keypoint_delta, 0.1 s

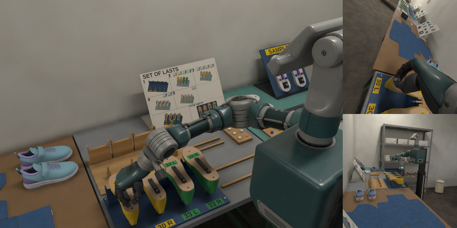R -143 739 667, -1 100 -2, -98 -2 -18, 5, tips 15 37 124, 24 57 125, 7 56 125, -10 42 56, -22 42 51. Base. Camera 880, -1 53 85, 100 3 0

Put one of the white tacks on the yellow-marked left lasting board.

R501502501495499500504500501t501511496i499493497m500494497r500499500l501499501 B500500500
